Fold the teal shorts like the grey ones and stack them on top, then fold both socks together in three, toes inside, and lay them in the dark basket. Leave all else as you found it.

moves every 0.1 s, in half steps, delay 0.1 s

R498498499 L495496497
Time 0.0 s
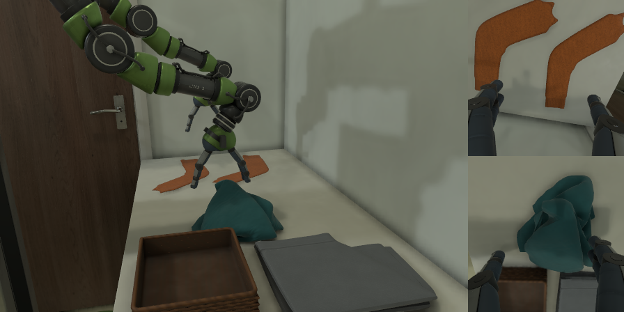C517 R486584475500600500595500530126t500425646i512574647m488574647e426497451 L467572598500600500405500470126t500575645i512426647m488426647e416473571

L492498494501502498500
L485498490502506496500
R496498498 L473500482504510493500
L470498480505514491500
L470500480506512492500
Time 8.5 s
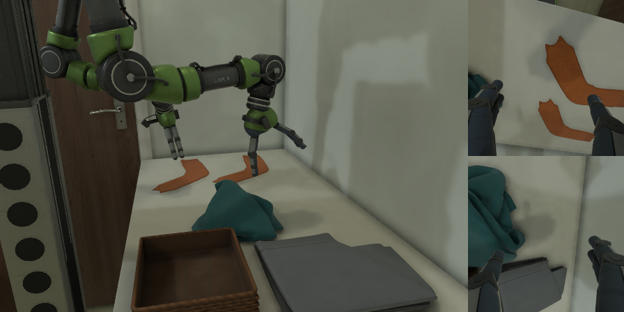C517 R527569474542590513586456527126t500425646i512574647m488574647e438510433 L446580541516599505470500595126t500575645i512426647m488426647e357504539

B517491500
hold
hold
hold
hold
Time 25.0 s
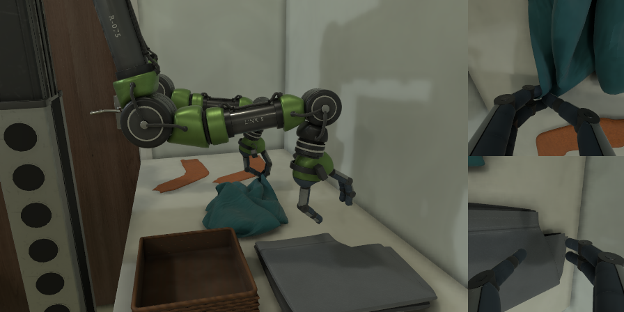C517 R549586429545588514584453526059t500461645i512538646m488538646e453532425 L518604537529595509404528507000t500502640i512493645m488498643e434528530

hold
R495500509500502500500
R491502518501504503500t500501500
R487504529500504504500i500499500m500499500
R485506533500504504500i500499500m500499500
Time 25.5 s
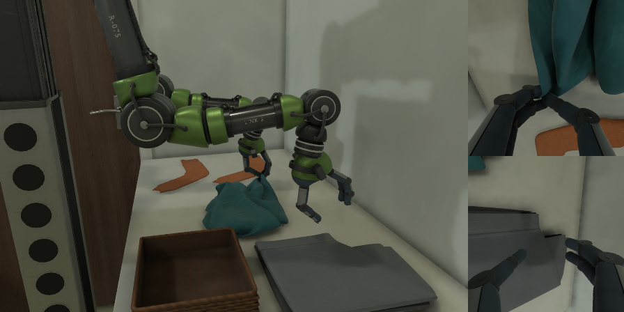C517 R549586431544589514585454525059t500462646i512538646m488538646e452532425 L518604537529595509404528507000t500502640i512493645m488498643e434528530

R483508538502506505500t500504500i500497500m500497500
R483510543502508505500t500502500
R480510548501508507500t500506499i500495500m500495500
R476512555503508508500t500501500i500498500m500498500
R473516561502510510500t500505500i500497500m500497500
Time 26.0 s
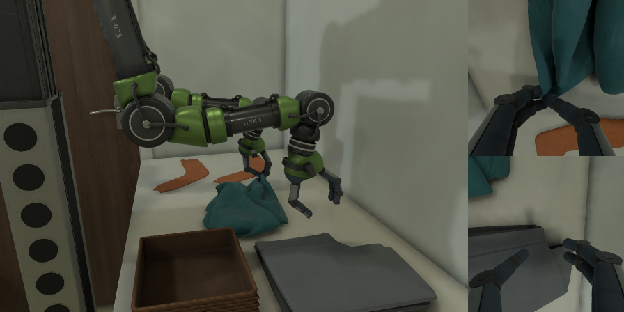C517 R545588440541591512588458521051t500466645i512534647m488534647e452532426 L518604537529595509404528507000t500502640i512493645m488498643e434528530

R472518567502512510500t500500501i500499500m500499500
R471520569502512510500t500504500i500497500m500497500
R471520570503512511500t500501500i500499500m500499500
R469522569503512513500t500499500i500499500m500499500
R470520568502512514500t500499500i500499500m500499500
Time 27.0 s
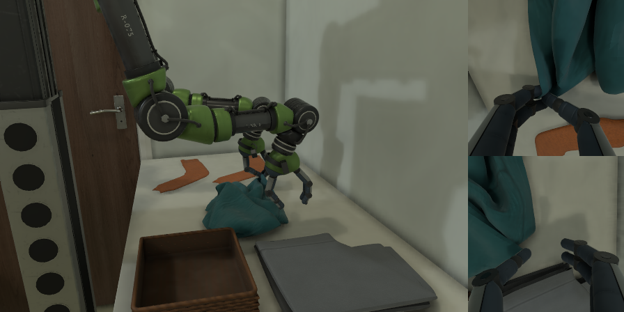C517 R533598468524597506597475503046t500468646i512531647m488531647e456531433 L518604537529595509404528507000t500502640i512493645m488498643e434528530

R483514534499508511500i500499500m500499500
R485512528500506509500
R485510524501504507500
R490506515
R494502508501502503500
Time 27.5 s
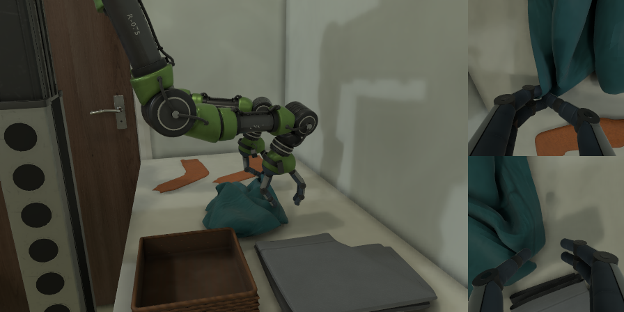C517 R530601475517598505599483499045t500469646i512531647m488531647e460529436 L518604537529595509404528507000t500502640i512493645m488498643e434528530

hold
hold
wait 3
R498500499
R501506498499500502500
R501510498498500504500
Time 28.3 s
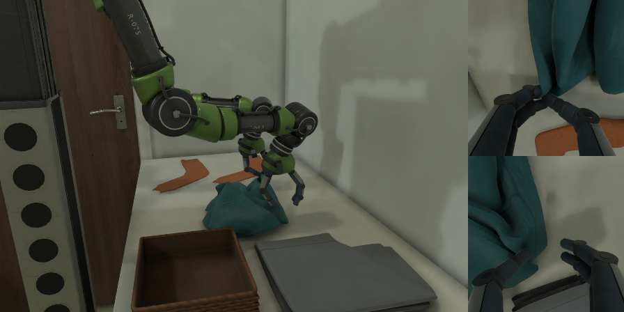C517 R530601475516599505599484498045t500469646i512531647m488531647e460529436 L518604537529595509404528507000t500502640i512493645m488498643e434528530

R501512498497500505500
R498512499497500505500
R498514499499500506500
R500512500499500506500
R500512500499500506500
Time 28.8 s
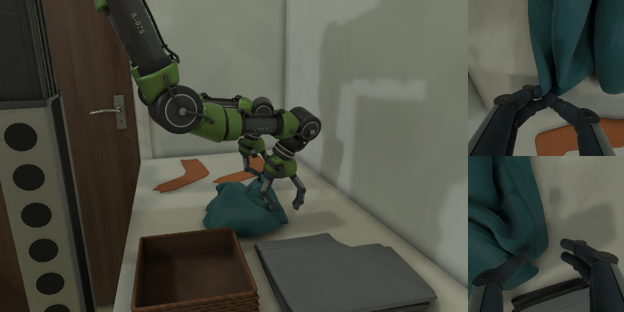C517 R530604475512599504599488498045t500469646i512531647m488531647e463528437 L518604537529595509404528507000t500502640i512493645m488498643e434528530

R500512500497500505500
R499512497497500505500
R501512498497500505500
R501512498499500506500
R500512500499500506500
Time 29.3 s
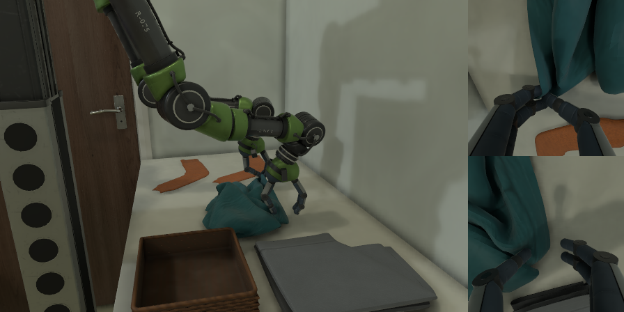C517 R530607475508600502600492498045t500469646i512531647m488531647e467527439 L518604537529595509404528507000t500502640i512493645m488498643e434528530

R500512500497500505500
R498514499497500505500
R498514499497500505500
R501512498499500506500
R501512498499500506500
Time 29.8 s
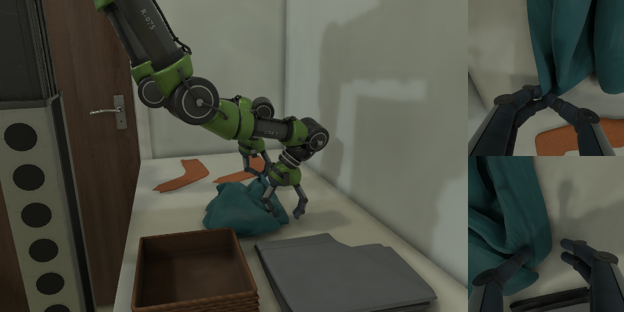C517 R530611475503600500600497498045t500469646i512531647m488531647e472524441 L518604537529595509404528507000t500502640i512493645m488498643e434528530

R501510498
R498510499499500502500
R498510499
R497510501
R498498499
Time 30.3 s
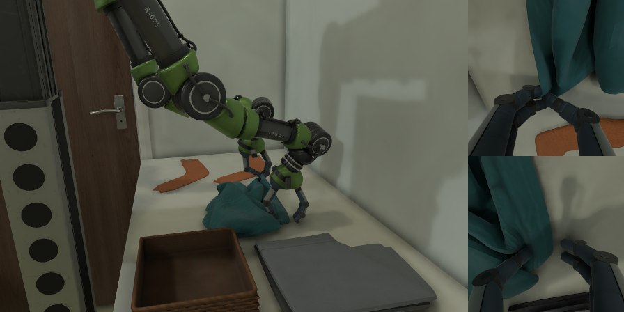C517 R531613475500600500600500498045t500469645i512531647m488531647e475522442 L518604537529595509404528507000t500502640i512493645m488498643e434528530

hold
hold
hold
hold
hold
hold
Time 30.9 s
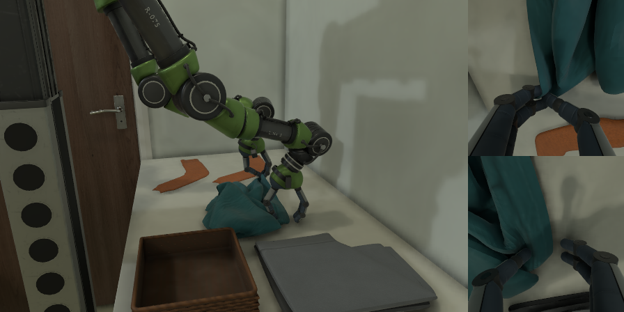C517 R531613475500600500600500498045t500469645i512531647m488531647e475522442 L518604537529595509404528507000t500502640i512493645m488498643e434528530

Rt500499500
R498502499
R498504499
Rt500502500i500497500m500497500
Rt500505499i500496499m500496499
Rt500502500i500498500m500498500
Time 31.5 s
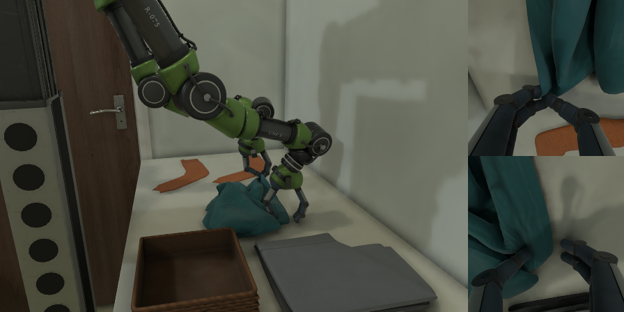C517 R531613475500600500600500498044t500469645i512529647m488529647e476522442 L518604537529595509404529507000t500502640i512493645m488498643e434528530

Rt500506499i500495499m500495499
Rt500501501i500498501m500498501
R498502499t500503500i500498500m500498500
Rt500511497i500492498m500492498
Rt500501500i500498500m500498500
R498504499t500507499i500494499m500494499
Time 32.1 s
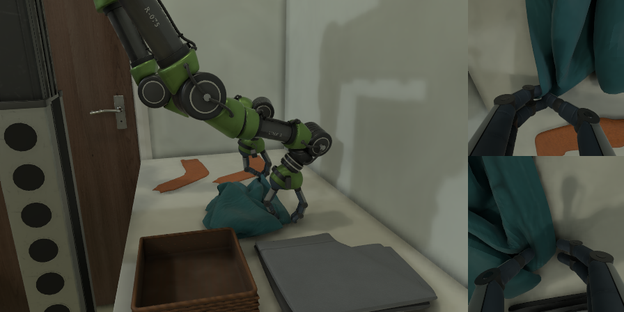C517 R531613475500600500600500498029t500476644i512523646m488523646e476522442 L518604537529595509404529507000t500502640i512493645m488498643e434528530

Rt500498502i500501501m500501501
Rt500508499i500494499m500494499
Rt500515495i500488496m500488496
Rt500518493i500485495m500485495
Rt500515494i500487496m500487496
Rt500506499i500494499m500494499
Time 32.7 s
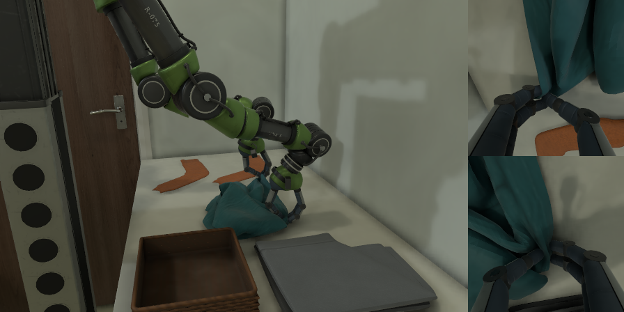C517 R531614475500600500600500498004t500490640i512512643m488511642e476522443 L518604537529595509404528507000t500502640i512493645m488498643e434528530

R497502501t500499502i500499501m500500501
Rt500497503i500501502m500502502
Rt500496503i500501502m500502502
R498502499t500495503i500502501m500503502
R498504499t500495503i500501501
hold
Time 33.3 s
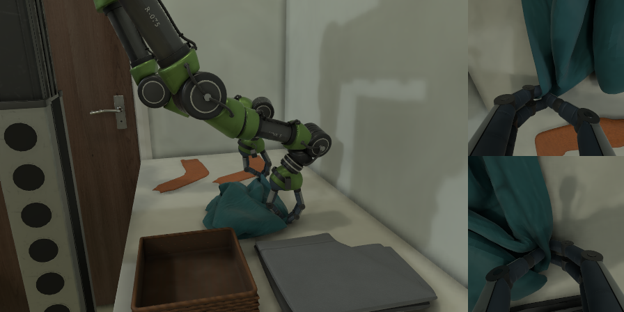C517 R531614475500600500600500498006t500489642i512512645m488512645e476522443 L518604537529595509404529507000t500502640i512493645m488498643e434528530

Rt500495503i500501501m500502501
Rt500494503i500502501m500503501
R496504498t500494503
Rt500496503i500499500m500499501
Rt500501500i500495498m500496499
R494504499t500509497i500488496m500489496
Rt500515493i500484494m500485494
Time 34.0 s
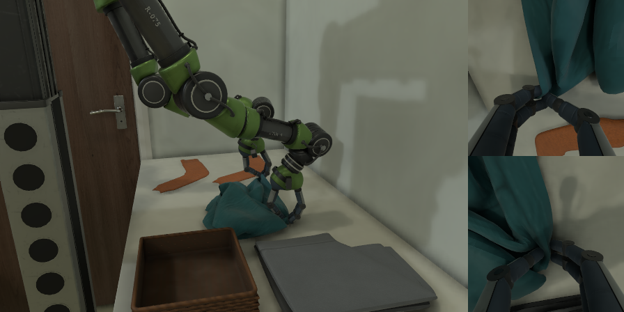C517 R531613475500600500600500498007t500489643i512513646m488513646e476522443 L518604537529595509404529507000t500502640i512493645m488498643e434528530

R496502498t500515493i500486494m500487494
Rt500516492i500485494m500486494
R498502499t500517491i500485493
R498504499m500486494
Ri500485493
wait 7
R498498499 L498496499
R498488499e505482503 L498484499e503484499
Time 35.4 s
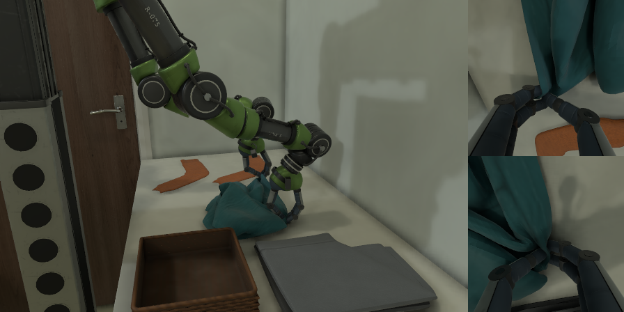C517 R531614475500600500600500498000t500492642i512509645m488508644e476522443 L518604537529595509404529507000t500502640i512493645m488498643e434528530

R498470499e505464503 L498468499e503466499
R498452499e504450502 L500448500e503450499
R498436499e498448499 L497436501e502448501
R496436498e498448499 L497436501e502448501
R498440499e502446501 L497442501e502448501
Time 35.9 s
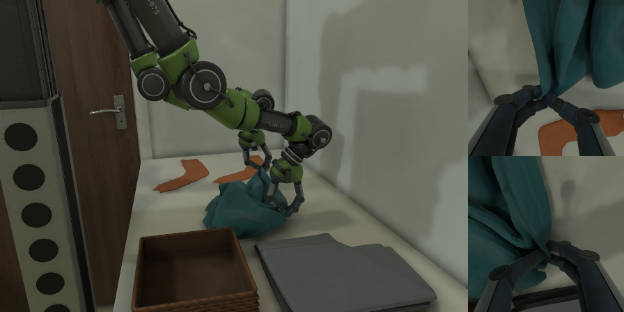C517 R531607475500600500600500498000t500492642i512509645m488508645e475516442 L518596537529595509404529507000t500502640i512493645m488498643e434521530

R498446499e505446503 L498448499e504448500
R498448499e505446503 L498448499e504448500
R498452499e507444504 L498452499e504446500
R498464499e512444506 L498464499e506450501
hold
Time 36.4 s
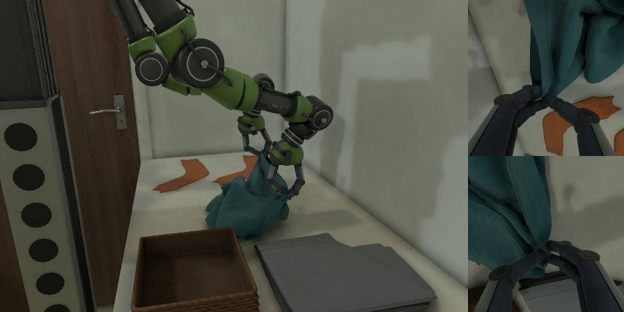C517 R531594475500600500600500498000t500493642i512509645m488508645e475504442 L518584537529595509404529507000t500502640i512493645m488498643e434510530

hold
hold
hold
hold
hold
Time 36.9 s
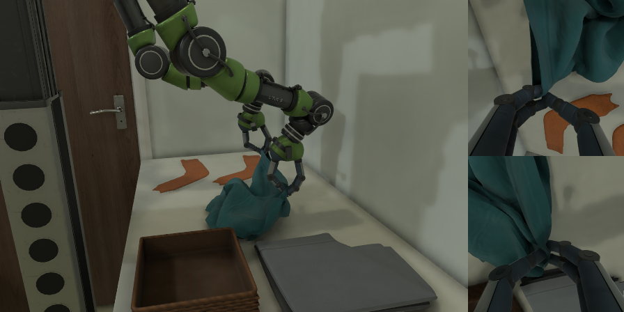C517 R531592475500600500600500498000t500493642i512509645m488508645e476500443 L518582537529595509404529507000t500502640i512493645m488498643e434506530

R497492501500498496500 L497494501499498497500
R497486501502498492500 L497490501500498496500
R499482502503496490500 L497488501501496494500
R500480500504496488500 L497486501501496494500
R500478500502496487500 L497486501499496493500
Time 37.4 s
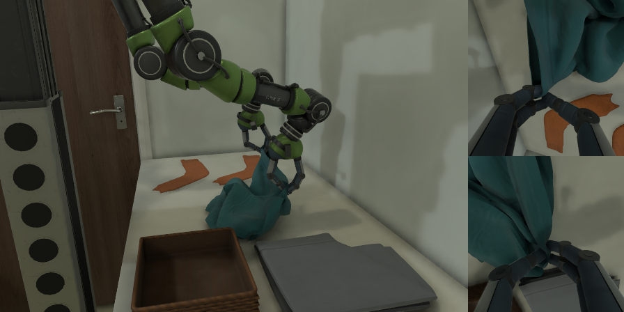C517 R531591475504600501600496500000t500493642i512509645m488508645e473502441 L518581537531595509405530505000t500502640i512493645m488498643e433506530

R500478500503496486500 L497486501499496493500
R502476501503496486500 L497484501500496491500
R502474501504496484500i500484493 L497482501500496491500
R501472503504496484500 L499480502501494489500
R501468503505494482500 L499478502501494489500
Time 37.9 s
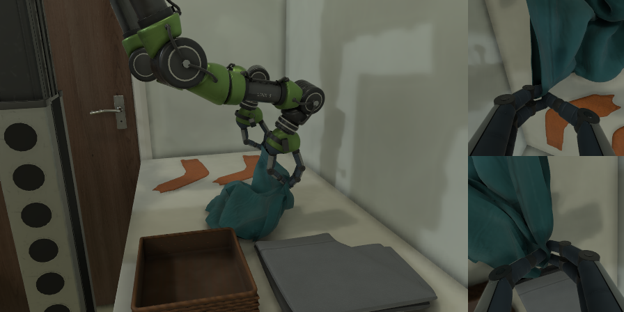C517 R532587475513599503599487502000t500493642i512509645m488508645e465505439 L518578537535593510406535503000t500502640i512493645m488498643e429508530

R502466501504494479500 L499474502501494489500
R504462500505494478500m500486493 L499472502499494488500
R504460502505494478500 L499470502500492487500
R505456503506494476500 L501468503500492487500
R507452504505492473500 L501462503501492485500
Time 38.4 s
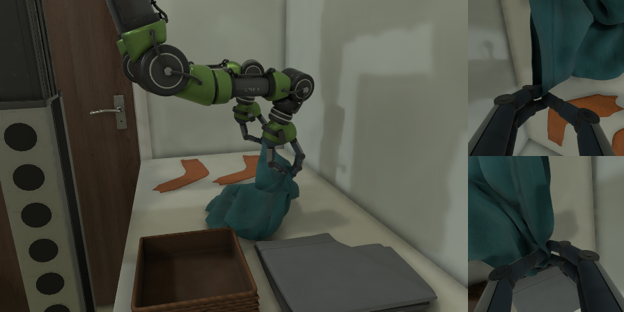C517 R533579476527596507596472506000t500493642i512509645m488508645e456508435 L518573538542590512410543499000t500502640i512494645m488498643e424509530

R507450504506492471500 L501460503501492485500
R507446504506492471500 L503456504499490484500
R507442504506492471500 L503454504499490484500
R510440503506492471500 L503452504500490482500
R512438504506492471500 L504448505501492480500
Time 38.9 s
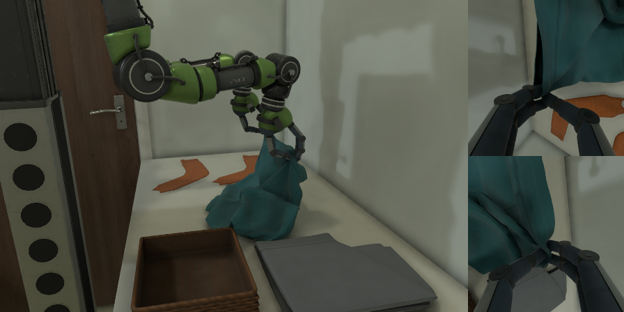C517 R536567477547587514587451510000t500493641i512509645m488508645e447511431 L520564539552584516416554492000t500502640i512494645m488498643e419510530

R515432506503492472500 L504444505500492478500
R515428506500492473500 L506438505501492476500
R517426506500492473500 L508434506499492475500
R517424506500492473500 L510430507499492475500
R519422507500492473500 L512428508499492475500
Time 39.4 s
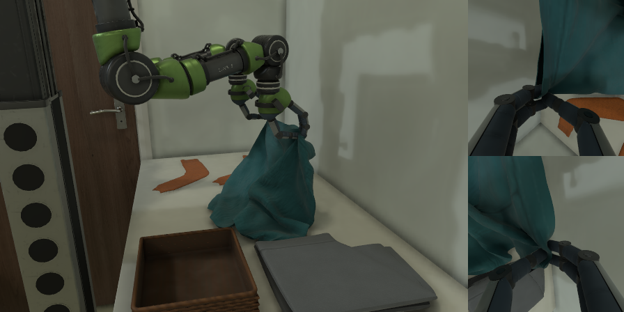C517 R539552478563575519574434514000t500493641i512509645m488508645e442511429 L522551540564574520427567487000t500502640i512494645m488498643e413511530

R519422507501494476500 L512428506501494476500
R517426506501494476500 L513430505501494476500
R517428506501494476500 L513432505500494478500
R516432504502496479500 L512434504501496480500
R514436503503498481500 L512438504502498483500
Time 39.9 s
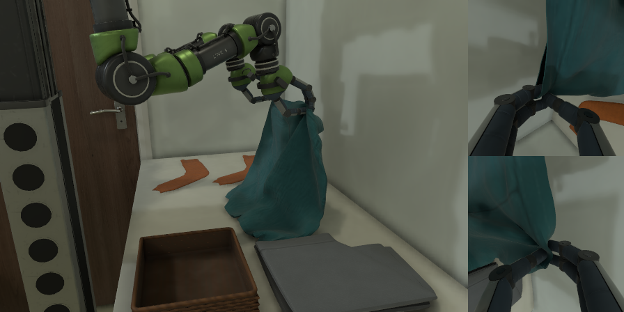C517 R544536480575562523559421517000t500493641i512509645m488508645e441511428 L525535542575561523441579483000t500502640i512494645m488498643e410511530

R512440504504498484500 L512442504504498484500
R512444504503500486500 L512444504506500485500
R512446504505500487500 L510448503505500487500
R512450504505500487500 L510450503504500488500
R510454503504500488500 L507456504504500488500
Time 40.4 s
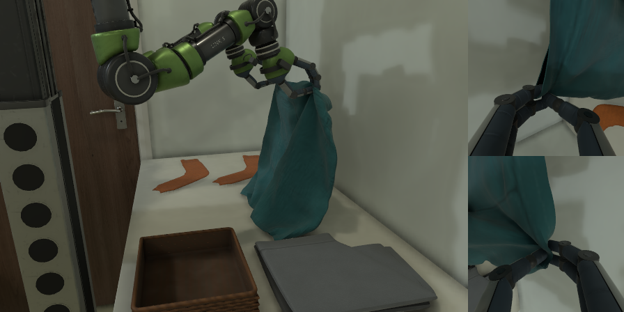C517 R548522481582552525549414516000t500493641i512509646m488508645e442511429 L528522543582551525451586485000t500502640i512494645m488498643e411511530

R508458502503500490500 L507458504504500488500
R506460501503500490500 L507462504503500490500
R505464503503500490500 L507462504503500490500
R504466502503500490500 L505466503502500492500
R504468502502500492500 L506468501502500492500
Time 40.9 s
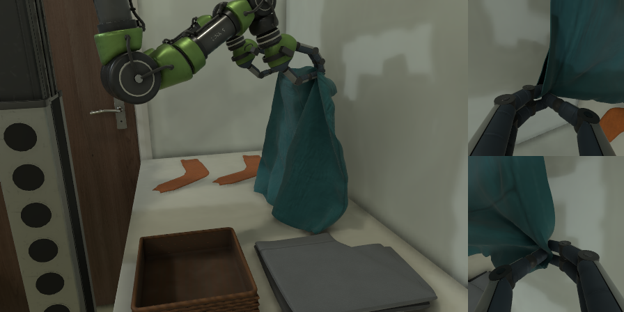C517 R550513481586544526542410513000t500493641i512509646m488508645e443511429 L531513544586544526458590487000t500502640i512494644m488498643e413511530

R504470502502500492500 L504470500502500492500
R504474502502500492500 L504472500502500492500
R504474502 L504474502504500493500
R504476502503500495500 L504476502503500495500t500486493
R502482501 L502482501
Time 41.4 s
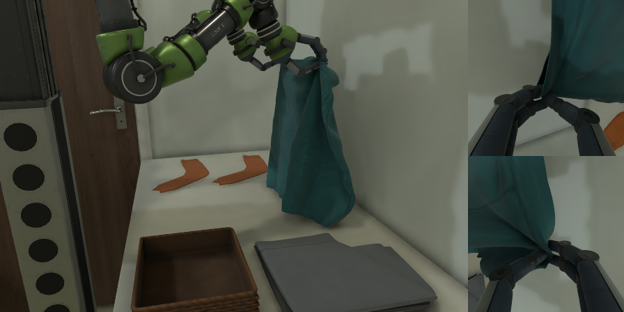C517 R552507482588539527537408512000t500494641i512509646m488508645e444511430 L532507544588539527463592488000t500502640i512494644m488498643e414511530

hold
Lt500486492i500515493m500511495
hold
hold
Li500516492
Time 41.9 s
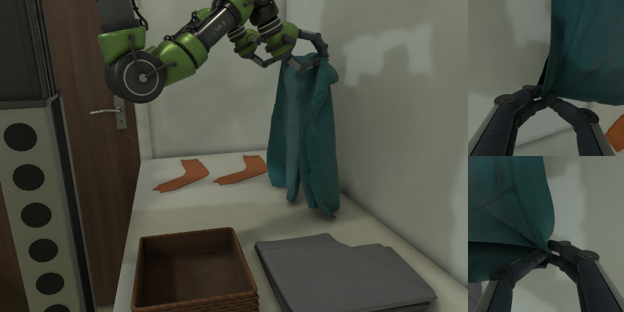C517 R552505482588538527536407511000t500494641i512509646m488508645e445511430 L533505544588538527464593489000t500502641i512493645m488498643e415511530

Lm500511494
R496498498 L496498498
hold
hold
R496498498 L496498500
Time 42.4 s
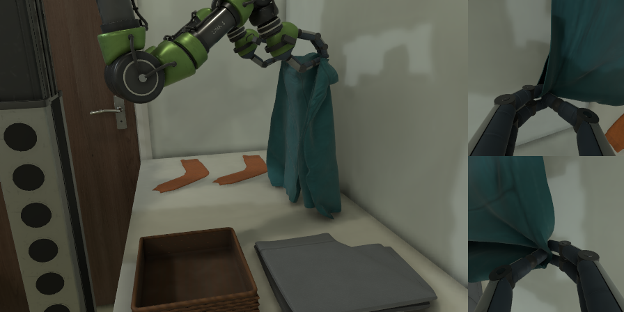C517 R552505482588538527536407511000t500494641i512509646m488508645e445511430 L533505544588538527464593489000t500502641i512493645m488498643e415511530

hold
hold
hold
hold
hold
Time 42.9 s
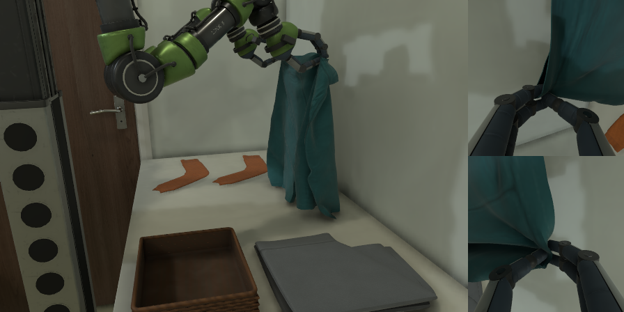C517 R552505482588538527536407511000t500494641i512509646m488508645e445511430 L533505544588538527464593489000t500502641i512493645m488498643e415511530

hold
hold
hold
hold
hold
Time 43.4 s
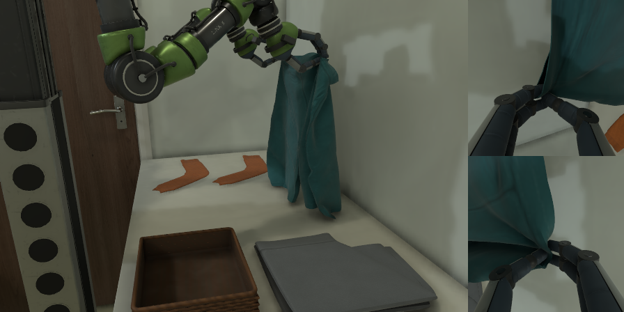C517 R552505482588538527536407511000t500494641i512509646m488508645e445511430 L533505544588538527464593489000t500502641i512493645m488498643e415511530

hold
hold
hold
hold
hold
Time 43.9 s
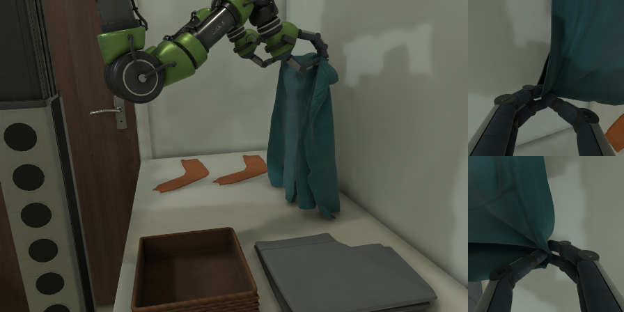C517 R552505482588538527536407511000t500494641i512509646m488508645e445511430 L533505544588538527464593489000t500502641i512493645m488498643e415511530

hold
hold
hold
hold
hold
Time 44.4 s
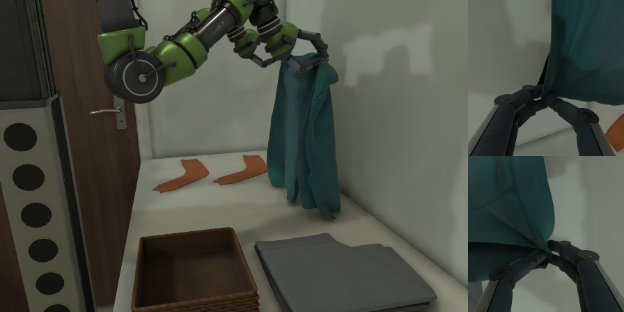C517 R552505482588538527536407511000t500494641i512509646m488508645e445511430 L533505544588538527464593489000t500502641i512493645m488498643e415511530

hold
hold
hold
hold
hold
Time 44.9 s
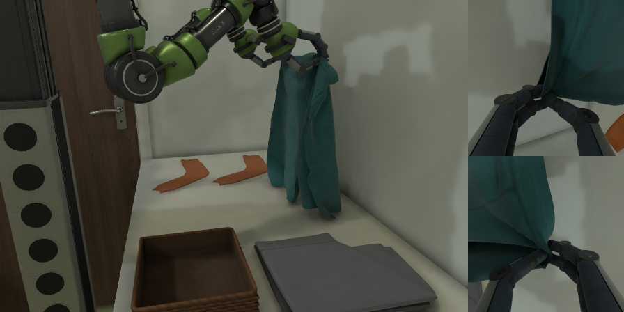C517 R552505482588538527536407511000t500494641i512509646m488508645e445511430 L533505544588538527464593489000t500502641i512493645m488498643e415511530

hold
hold
hold
hold
hold
R508498511 L508498511
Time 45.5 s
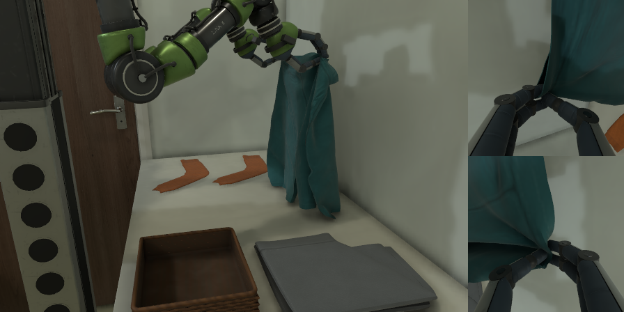C517 R552505482588538527536407511000t500494641i512509646m488508645e445511430 L533505544588538527464593489000t500502641i512493645m488498643e415511530

R519496521 L518498523
R523496530 L525496531
R525496531499500502500 L524498532499500502500
R520498531 L520496531
R518496527499500502500 L515496528
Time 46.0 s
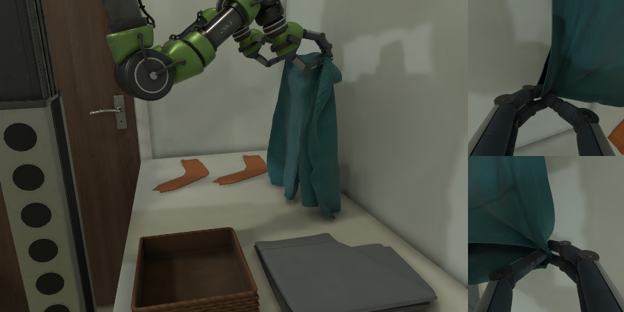C517 R557505487588538527537408511000t500494641i512509646m488508645e449510433 L537505549588538527463592489000t500502641i512493645m488498643e419510531

R512496524 L511496526499498502500
R510496523 L508498524
R507498522499500502500 L507498522
R503498520 L503498520499500502500
R497498514499500502500 L501498516
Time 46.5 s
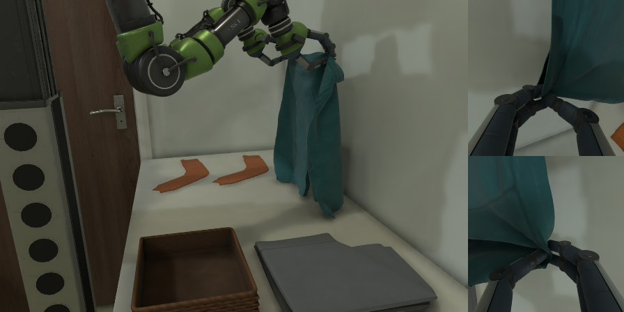C517 R560505493588540527538408512000t500494641i512509646m488508645e454509437 L540505555588540528462592488000t500502641i512493645m488498643e423509532

R491500509499500502500 L494500512499500502500
R482504504 L483504507499500502500
R472510501501500503500 L471510503
R458518499 L461516498499500502500
R451524495498500504500 L451522495499500502500
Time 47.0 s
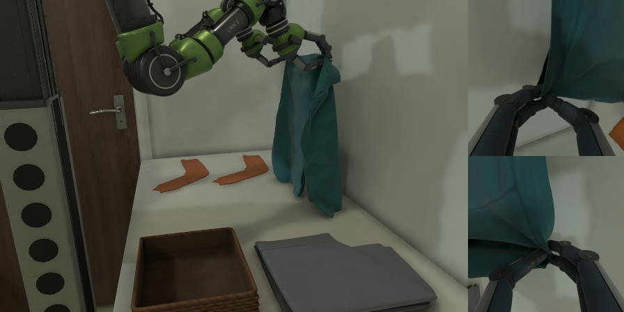C517 R557506495587541527539409512000t500494641i512509646m488508645e454509438 L538506558587541527461591487000t500502641i512493645m488498643e422509533

R446526490 L446526492500500504500
R446530488498498504500 L445530490
R446530486500498504500 L448532487500500504500
R451532486499500506500 L449532485497500505500
R451532486499500506500 L452532484496500507500
